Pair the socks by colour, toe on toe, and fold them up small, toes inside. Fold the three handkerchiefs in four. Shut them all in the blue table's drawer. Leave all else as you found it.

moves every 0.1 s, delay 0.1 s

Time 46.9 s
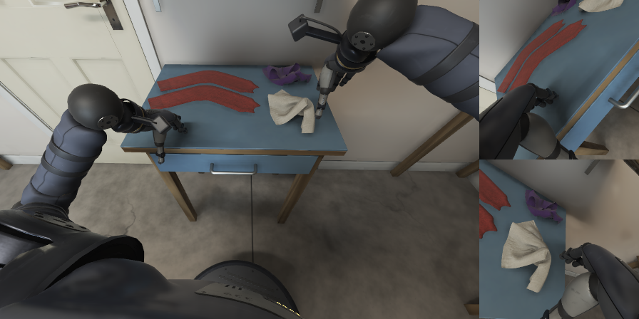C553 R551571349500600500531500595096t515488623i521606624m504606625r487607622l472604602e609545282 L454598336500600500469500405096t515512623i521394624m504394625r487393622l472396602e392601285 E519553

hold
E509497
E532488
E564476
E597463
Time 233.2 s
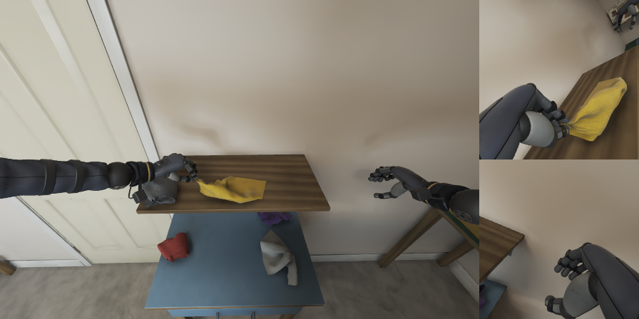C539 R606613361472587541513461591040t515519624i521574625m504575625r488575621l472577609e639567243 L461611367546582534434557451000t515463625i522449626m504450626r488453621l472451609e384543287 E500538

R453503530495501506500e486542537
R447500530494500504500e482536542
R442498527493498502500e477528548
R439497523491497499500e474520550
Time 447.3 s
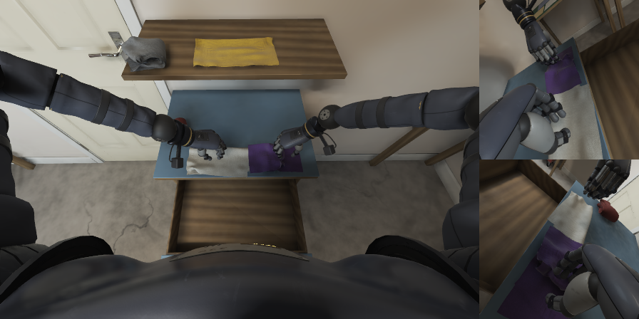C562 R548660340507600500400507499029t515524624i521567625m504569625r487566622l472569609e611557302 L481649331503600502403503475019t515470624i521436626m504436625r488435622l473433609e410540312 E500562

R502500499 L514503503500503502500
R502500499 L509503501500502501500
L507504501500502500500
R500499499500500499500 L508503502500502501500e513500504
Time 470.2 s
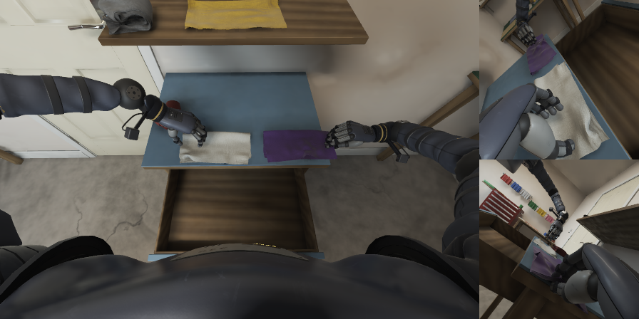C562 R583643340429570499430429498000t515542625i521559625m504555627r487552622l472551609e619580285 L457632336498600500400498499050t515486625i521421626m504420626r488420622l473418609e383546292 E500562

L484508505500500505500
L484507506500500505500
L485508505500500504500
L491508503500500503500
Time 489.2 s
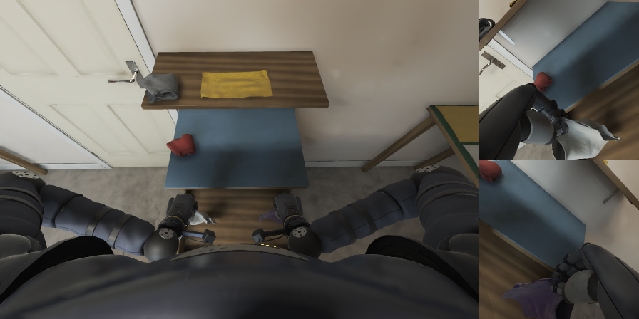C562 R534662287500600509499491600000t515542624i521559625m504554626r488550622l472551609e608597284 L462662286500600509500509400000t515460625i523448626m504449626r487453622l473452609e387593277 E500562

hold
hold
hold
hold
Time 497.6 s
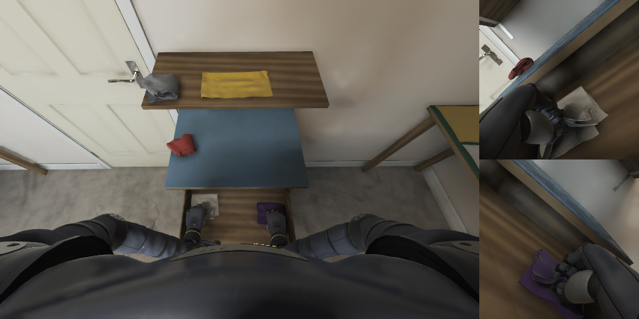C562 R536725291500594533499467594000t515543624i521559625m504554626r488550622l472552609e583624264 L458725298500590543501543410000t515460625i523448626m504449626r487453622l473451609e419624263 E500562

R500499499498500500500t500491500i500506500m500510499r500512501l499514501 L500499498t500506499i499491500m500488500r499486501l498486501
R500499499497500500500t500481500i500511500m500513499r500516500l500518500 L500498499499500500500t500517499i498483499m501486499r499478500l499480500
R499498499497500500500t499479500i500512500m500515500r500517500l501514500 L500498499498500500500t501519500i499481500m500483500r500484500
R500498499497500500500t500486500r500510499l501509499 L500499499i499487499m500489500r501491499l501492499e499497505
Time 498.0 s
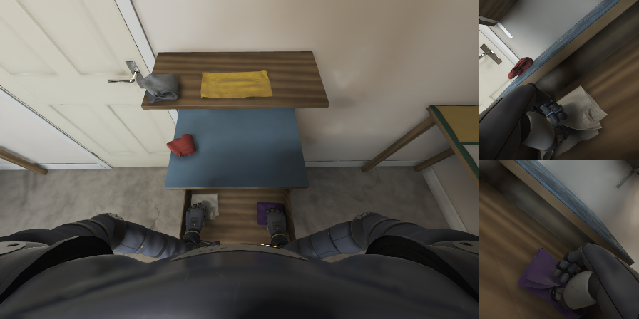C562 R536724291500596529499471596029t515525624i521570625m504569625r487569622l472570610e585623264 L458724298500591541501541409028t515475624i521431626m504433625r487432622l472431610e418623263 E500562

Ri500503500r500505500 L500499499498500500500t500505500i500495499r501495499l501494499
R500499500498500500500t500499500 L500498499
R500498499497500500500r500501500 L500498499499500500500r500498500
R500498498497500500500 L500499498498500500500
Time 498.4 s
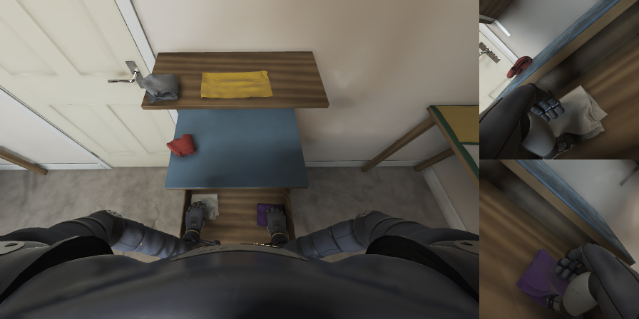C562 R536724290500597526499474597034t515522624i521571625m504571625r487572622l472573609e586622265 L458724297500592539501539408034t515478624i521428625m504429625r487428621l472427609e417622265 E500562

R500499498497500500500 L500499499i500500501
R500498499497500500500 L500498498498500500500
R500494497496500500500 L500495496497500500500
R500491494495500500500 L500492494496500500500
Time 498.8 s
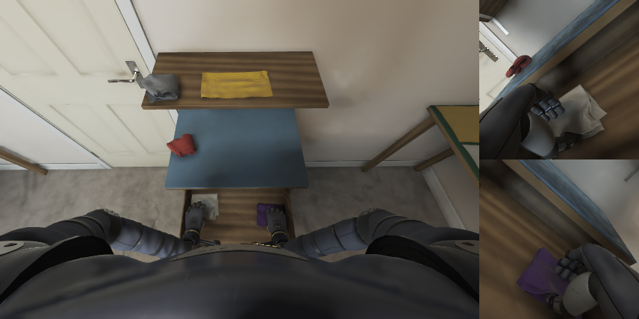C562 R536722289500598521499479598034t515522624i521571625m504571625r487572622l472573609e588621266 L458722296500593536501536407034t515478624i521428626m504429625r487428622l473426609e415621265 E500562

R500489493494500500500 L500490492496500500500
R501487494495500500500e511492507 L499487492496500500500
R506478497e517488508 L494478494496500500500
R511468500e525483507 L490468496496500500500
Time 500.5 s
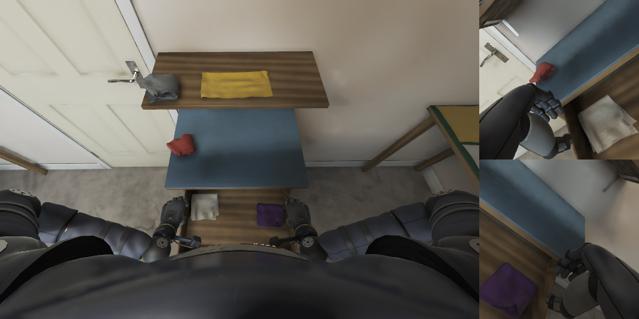C562 R548686288500599517499483599034t515522624i521571625m504571625r487572622l472573609e615600271 L448686290499598521501521402034t515478624i521428626m504429625r487428622l473426609e385596269 E500562

R498476525508495501500t500483500i500517500m500517500r500517500l500518499
R497472531509494501500t500476500i500524500m500524500r500521500l500522497e508483509
R497472531508494501500t500474499i500525499m501526500r500526500l500521493e507483510
R498472530508494500500t500481499i500518499r500518500e508483508
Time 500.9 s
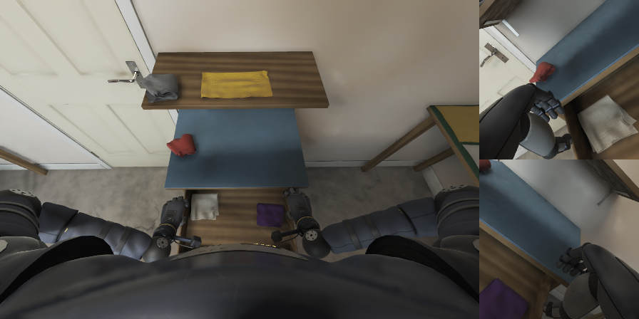C562 R547676299497596527493473596075t515502625i521593626m503592626r487591622l472594607e618594274 L448686290499598521501521402034t515478624i521428626m504429625r487428622l473426609e385597269 E500562

R498472530509495501500r500511499l500507496e508484506
R497472530509495501500e507484505
R497472529508494501500e507483505
R495471526507494501500l500501500e507483504
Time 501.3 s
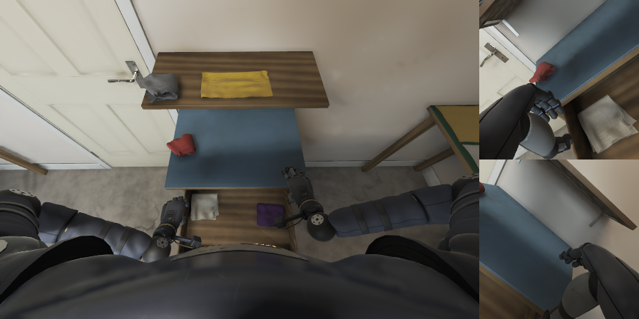C562 R545664313494592539485461591096t515488623i521605625m504606626r487607621l472604602e622586277 L448686290499598521501521402034t515478624i521428626m504429625r487428622l473426609e385596269 E500562

R493469522506493502500e507482503
R491468521505493502500e507482504
R491468520504493502500e506482503
R491468520504493501500e506483502
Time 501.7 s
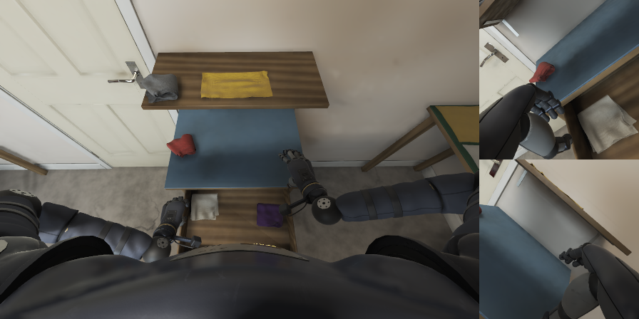C562 R542650323487588545477453585096t515488623i521604625m504606626r487607621l472605602e625578278 L448686290499598521501521402034t515478624i521428626m504429625r487428622l473426609e385596269 E500562

R492469520505493501500e505483502
R492469520505493502500e504483503
R492468520504494502500
R492469520504494502500
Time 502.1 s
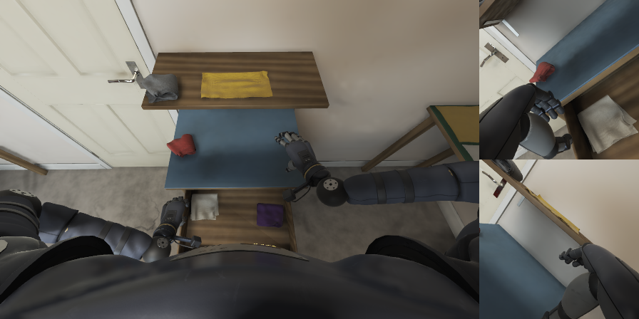C562 R538636332481585549469447579096t515488623i521604625m504606626r487607621l472605602e627571279 L448686290499598521501521402034t515478624i521428626m504429625r487428622l473426609e385596269 E500562

R491469520504493501500
R489469520502493500500
R486470520498492499500e497478512
R484471520497492499500e496475515
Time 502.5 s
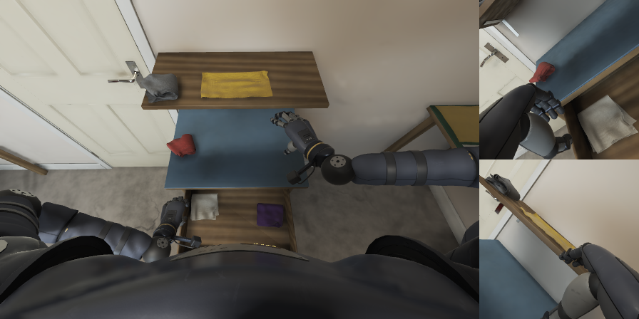C562 R532621342474584549460445573096t515488623i521604625m504606626r487607621l472605602e627563282 L448686290499598521501521402034t515478624i521428626m504429625r487428622l473426609e385596269 E500562

R485471520497492498500e493473516
R485471519497493498500
R485473520496493498500
R482483525494491496500
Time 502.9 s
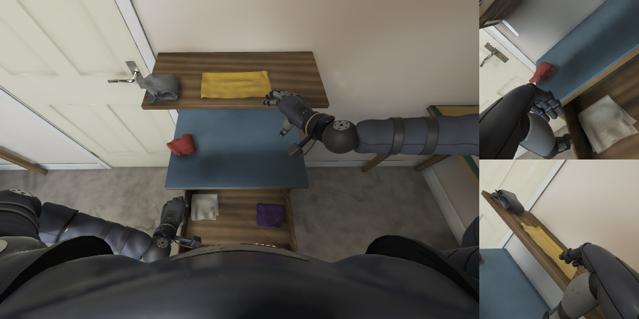C562 R525609350472587541450450571096t515488623i521604625m504606626r487607621l472605602e623551289 L448686290499598521501521402034t515478624i521428626m504429625r487428622l473426609e385596269 E500562

R480493531493489493500
R479497533492488492500
R479498533492489492500e453450532
R479498533492489492500e442445529
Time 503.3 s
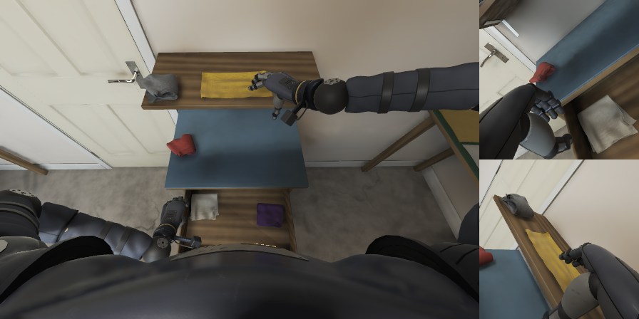C562 R518607361475593528436462567096t515488623i521604625m504606626r487607621l472605602e608533302 L448686290499598521501521402034t515478624i521428626m504429625r487428622l473426609e385596269 E500562

R480497532492489492500e434450524
R483496527494491493500
R485496522495493495500
R487498520495493495500e460492510
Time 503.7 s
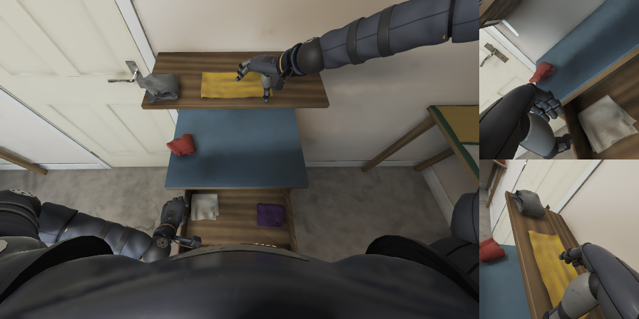C562 R510606374482597515423477559096t515488623i521604625m504606626r487607621l472605602e581516311 L448686290499598521501521402034t515478624i521428626m504429625r487428622l473426609e385596269 E500562

R485504524495494494500e464508513
R482513530494495492500e458521517
R478518532494495491500e455531517
R476517533495495491500e455540515
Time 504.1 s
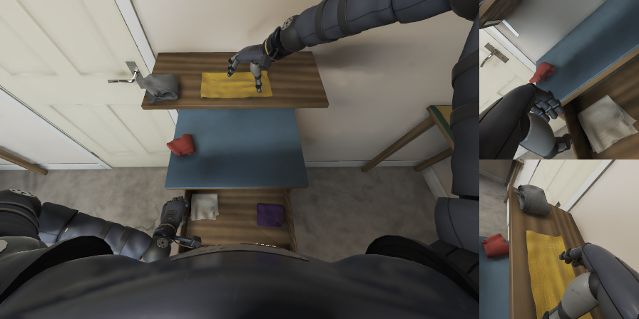C562 R503610385492600505416490553096t515488623i521604625m504606626r487607621l472605602e563524317 L448686290499598521501521402034t515478624i521428626m504429625r487428622l473426609e384596269 E500562

R482511524497496494500
R493504510
hold
R503498499501500500500
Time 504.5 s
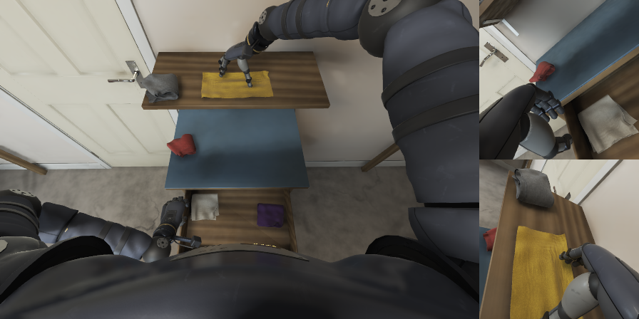C562 R498614392499600500413499549096t515488623i521604625m504606626r487607621l472605602e555533319 L448686289500598521501521402034t515478624i521428626m504429625r487428622l473426609e386596269 E500562

hold
hold
hold
hold
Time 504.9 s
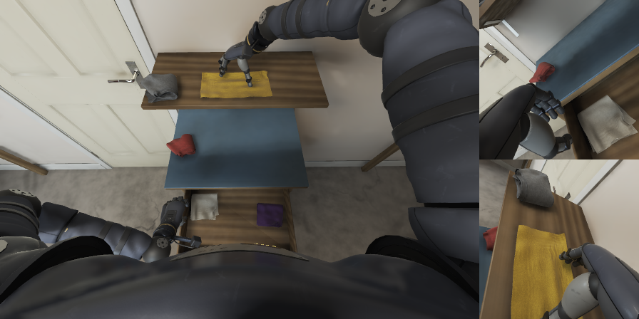C562 R497614392499600501413499549096t515488623i521604625m504606626r487607621l472605602e554533319 L448686290499598521501521402034t515478624i521428626m504429625r487428622l473426609e385596269 E500562

hold
hold
hold
hold
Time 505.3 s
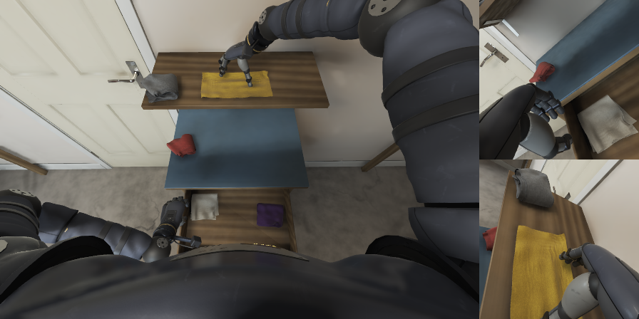C562 R497614392499600501413499549096t515488623i521604625m504606626r487607621l472605602e554533320 L448686290499598521501521402034t515478624i521428626m504429625r487428622l473426609e385596269 E500562

hold
hold
hold
hold
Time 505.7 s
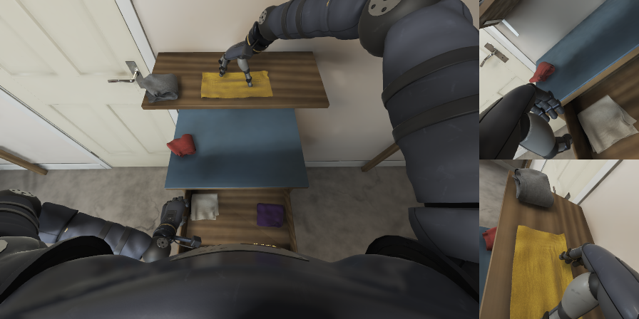C562 R497614392499600501413499549096t515488623i521604625m504606626r487607621l472605602e554533319 L448686290499598521501521402034t515478624i521428626m504429625r487428622l473426609e385596269 E500562

hold
hold
hold
hold
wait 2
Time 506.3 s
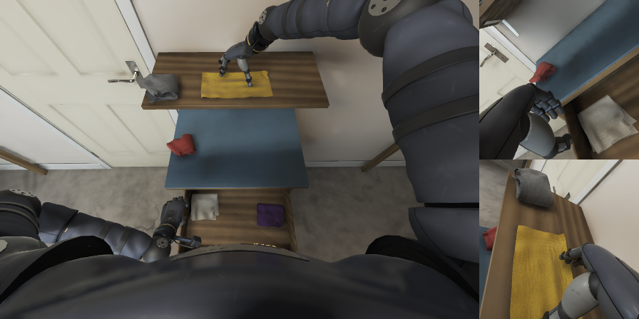C562 R497614392499600501413499549096t515488623i521604625m504606626r487607621l472605602e554533319 L448686290499598521501521402034t515478624i521428626m504429625r487428622l473426609e385596269 E500562

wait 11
R497500500500500501500
R492499500502499504500
R486497500503498506500
R482495501505498509500e502503501
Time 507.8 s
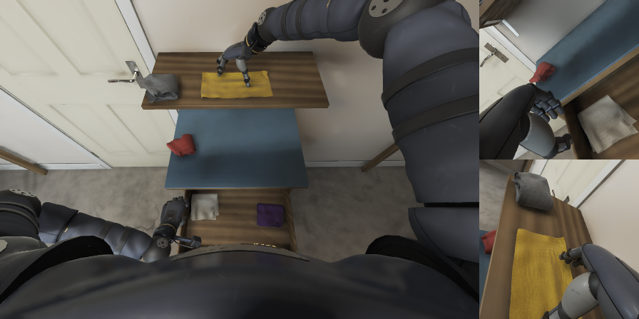C562 R494613392494600503412494548096t515488623i521604625m504606626r487607621l472605602e555534320 L448686290499598521501521402034t515478624i521428626m504429625r487428622l473426609e385596269 E500562

R477492502506498511500e502505501
R474490504508498512500e504508501
R474488506510499514500e507510501
R475486507510501514500e508511501
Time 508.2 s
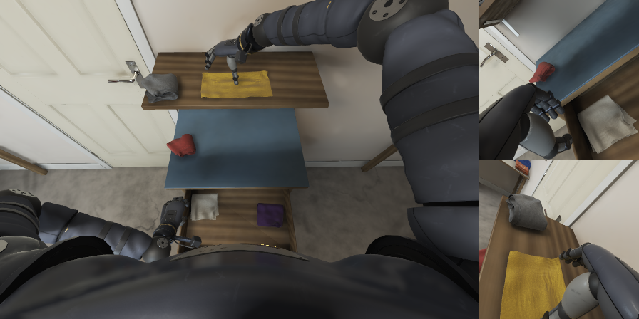C562 R482609395476596514414472543096t515488623i521604625m504606626r487607621l472605602e556537320 L448686290499598521501521402034t515478624i521428626m504429625r487428622l473426609e385596269 E500562

R477484509510504514500e508512501
R480483511511506513500e507512501
R485484512510508511500e508514501
R490486511508509508500e509515501
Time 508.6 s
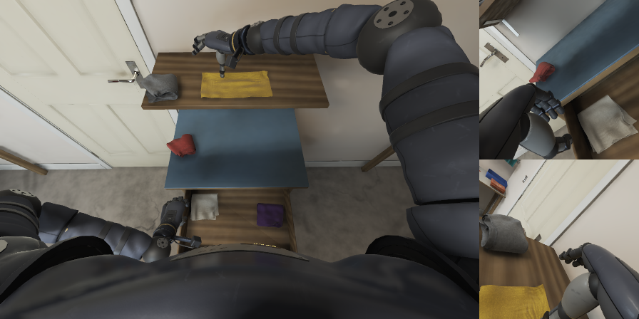C562 R473601400461587531425450544096t515488623i521604625m504606626r487607621l472605602e559542321 L448686290499598521501521402034t515478624i521428626m504429625r487428622l473426609e385596269 E500562

R496488511506510505500e509515501
R501492510503511503500
R505497507500511500500e508514501
R510501505498510496500e510513500
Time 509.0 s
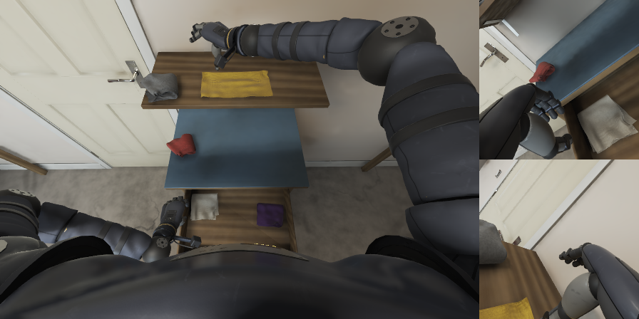C562 R473597404464584541436446555096t515488623i521604625m504606626r487607621l472605602e563548321 L448685290499598521501521402034t515478624i521428626m504429625r487428622l473426609e385596269 E500562

R517508502495509492500e513517498
R525514498491507488500e513519499
R528515493489503485500e514515497
R527515486487499485500e511514498
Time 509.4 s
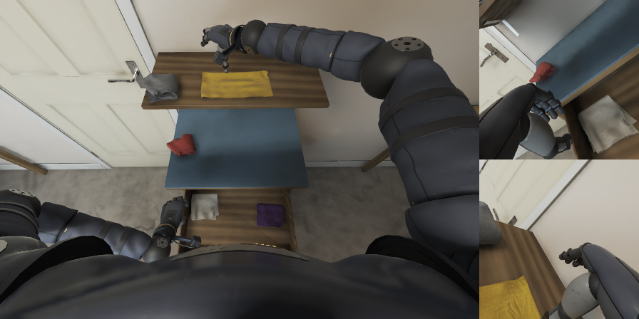C562 R484603402484594531433467566096t515488623i521604625m504606626r487607621l472605602e568555320 L448685290499598521501521402034t515478624i521428626m504429625r487428622l473426609e385596269 E500562

R523512481487495487500e510512498
R520509478487492489500e510511497
R517506476488490491500e510509497
R514503477489489494500e509508497
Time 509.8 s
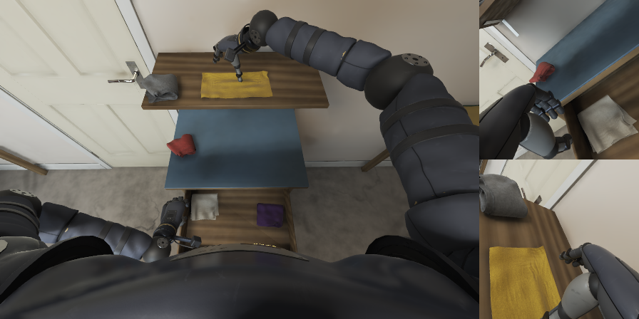C562 R493607393495599513423488563096t515488623i521604625m504606626r487607621l472605602e573560319 L448686290499598521501521402034t515478624i521428626m504429625r487428622l473426609e385596269 E500562

R512501480491489496500e507506498
R510500483493490497500e505507498
R507499487495492498500
R504499491496495499500
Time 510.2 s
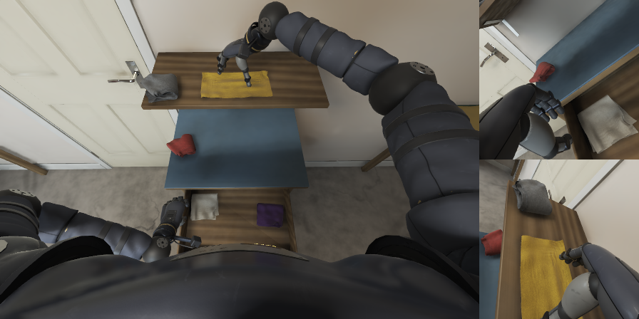C562 R497607385498600502414497551096t515488623i521604625m504606626r487607621l472605602e576563318 L448686290499598521501521402034t515478624i521428626m504429625r487428622l473426609e385596269 E500562

R502499496
R500499499500499500500
hold
R500500500500500500500
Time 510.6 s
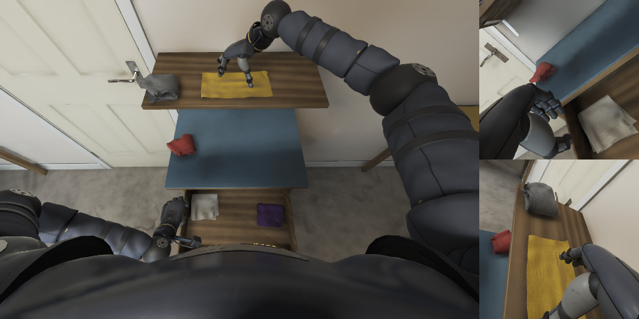C562 R497607384499600501413499549096t515488623i521604625m504606626r487607621l472605602e576563318 L448686290499598521501521402034t515478624i521428626m504429625r487428622l473426609e385596269 E500562

hold
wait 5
R500504504
R500509509
R500512511
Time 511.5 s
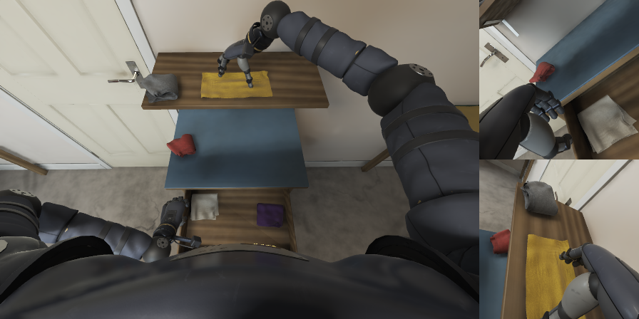C562 R497609386499600501413499549096t515488623i521604625m504606626r487607621l472605602e574564318 L448686290499598521501521402034t515478624i521428626m504429625r487428622l473426609e385596269 E500562

R500512511
R500511510
R500509509
R501506506
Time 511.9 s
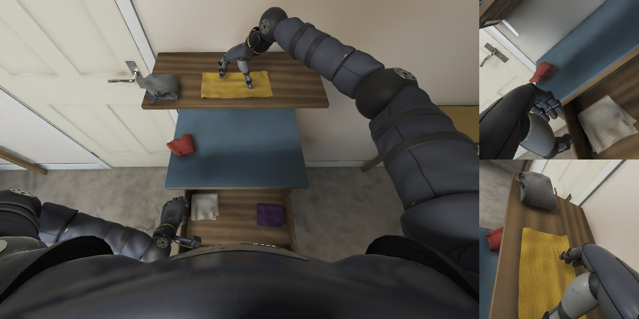C562 R497614390499600501413499549096t515488623i521604625m504606626r487607621l472605602e570566319 L448686290499598521501521402034t515478624i521428626m504429625r487428622l473426609e385596269 E500562

hold
hold
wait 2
R500502500
R500504500
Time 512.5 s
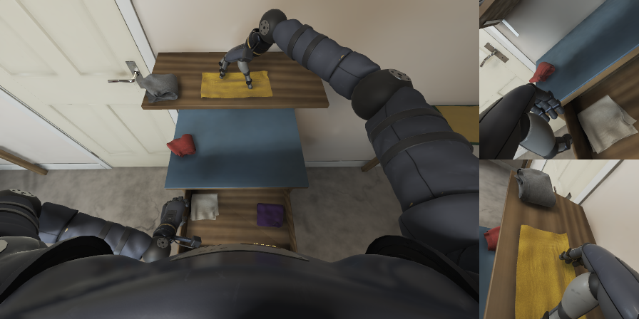C562 R498615391499600501413499549096t515488623i521604625m504606626r487607621l472605602e569566319 L448686290499598521501521402034t515478624i521428626m504429625r487428622l473426609e385596269 E500562

R500505500
R500505500
R500505500
R500505499
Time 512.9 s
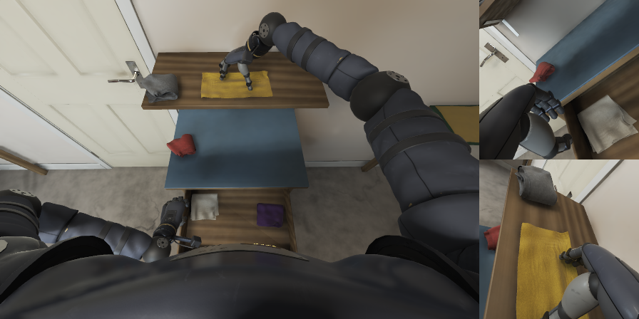C562 R498617391499600501413499549096t515488623i521604625m504606626r487607621l472605602e569567319 L448686290499598521501521402034t515478624i521428626m504429625r487428622l473426609e385596269 E500562

hold
R500501500
hold
Rm499501500
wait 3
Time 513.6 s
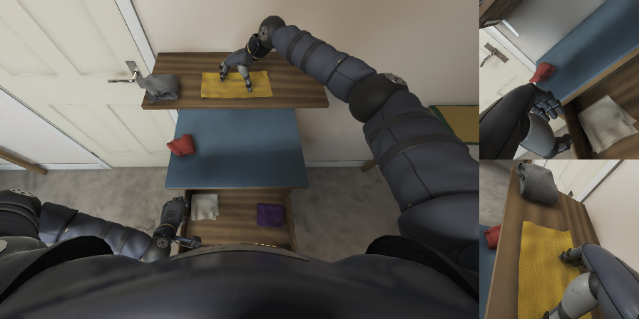C562 R498618391499600501413498549096t515488623i521604625m504607625r487607621l472605602e569568318 L448686290499598521501521402034t515478624i521428626m504429625r487428622l473426609e385596269 E500562

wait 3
R500501500
R500501501500504500500
R500501501500507500500
R500501502500508500500m500500499
R501501502500509500500
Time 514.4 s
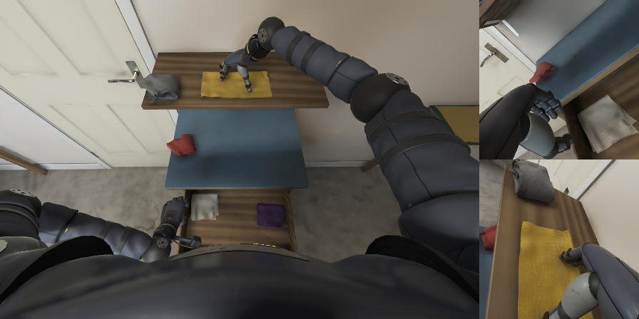C562 R497618392499600501417498556096t515488623i521604625m504607625r487607621l472605602e570568318 L448686290499598521501521402034t515478624i521428626m504429625r487428622l473426609e385596269 E500562

R500501502500509500500
R500500502500509500500t501500500m500499500
R500500501500508500500m500500501
R500500501500508500500t502501500
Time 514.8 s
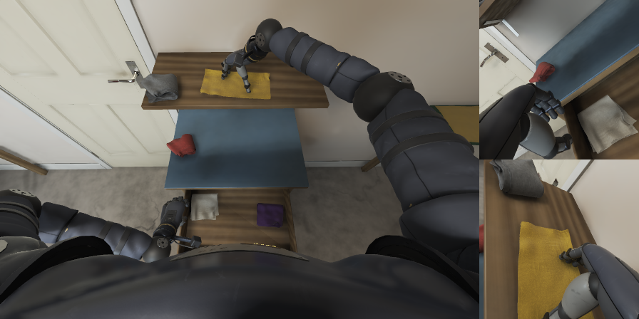C562 R498618392499600501425499567096t514487623i521604625m504607625r487607621l472605602e571567318 L448686290499598521501521402034t515478624i521428626m504429625r487428622l473426609e385596269 E500562

R500500502500509500500m500500501
R500501502500509500500t501500500
R500501502500509500500m500499500
R500501502500509500500t499500500e500494501
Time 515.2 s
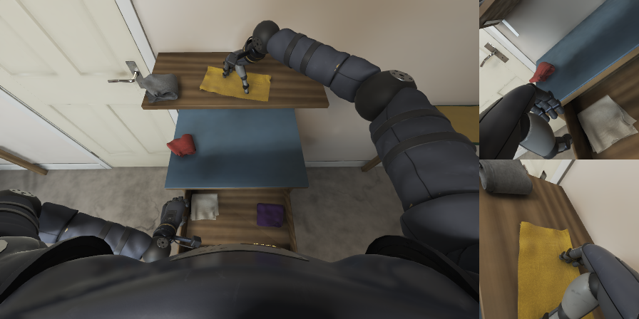C562 R497618393499600501435498576096t516488623i521604625m504607625r487607621l472605602e571566319 L448686290499598521501521402034t515478624i521428626m504429625r487428622l473426609e385596269 E500562

R500501502500508500500
R501500502500508500500
R500500502500509500500
R500500501500508500500
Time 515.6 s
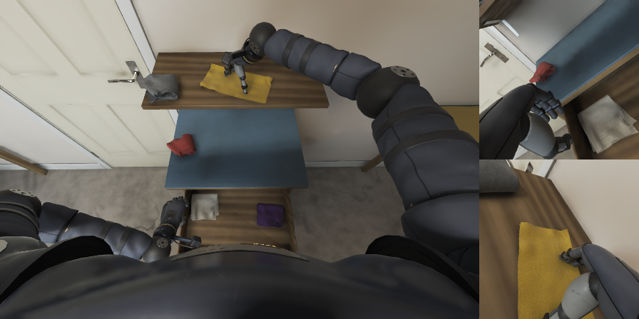C562 R498618394499600502446498584096t514488623i521604625m504606625r487607621l472605602e571564319 L448686290499598521501521402034t515478624i521428626m504429625r487428622l473426609e385596269 E500562

R499500500500505500500
Rt501500500
hold
Rt501501500
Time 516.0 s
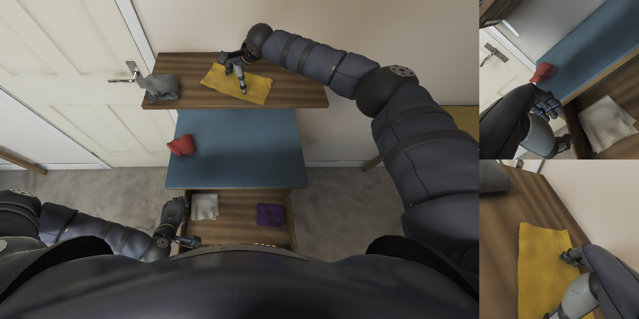C562 R497618394499600502449498586096t515488623i521604625m504606625r487607621l472605602e570564319 L448686290499598521501521402034t515478624i521428626m504429625r487428622l473426609e385596269 E500562

Rt501501500
Rt501502500
Rt501503501
hold
hold
Rt501502500
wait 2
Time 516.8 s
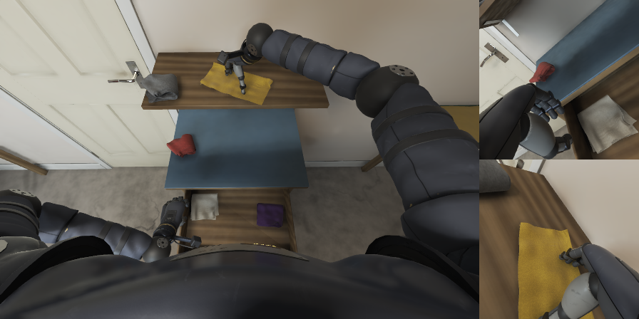C562 R497618394499600502449498586096t516491623i521604625m504606625r487607621l472605602e570564319 L448686290499598521501521402034t515478624i521428626m504429625r487428622l473426609e385596269 E500562

Rt500501500
hold
Rt499501500
hold
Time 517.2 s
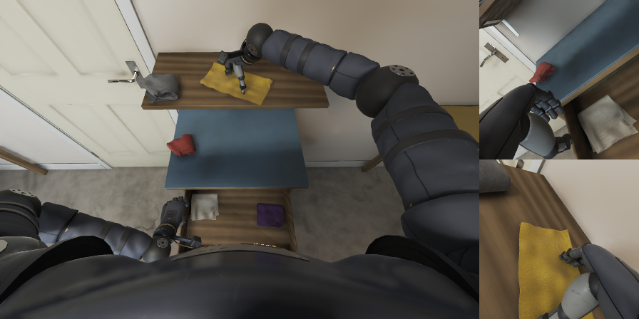C562 R497618394499600502449498586096t516492623i521604625m504606625r487607621l472605602e570564319 L448686290499598521501521402034t515478624i521428626m504429625r487428622l473426609e385596269 E500562

hold
hold
Rt500501501
hold
hold
hold
Rt499500500
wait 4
R501501501500504500500
